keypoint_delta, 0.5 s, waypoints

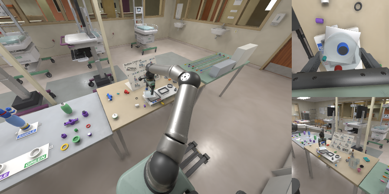R 34 583 693, 0 100 -1, -41 0 91, 90. Base. Camera 705, 0 69 72, 100 0 0

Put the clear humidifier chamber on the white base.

R536520510531500529469499474
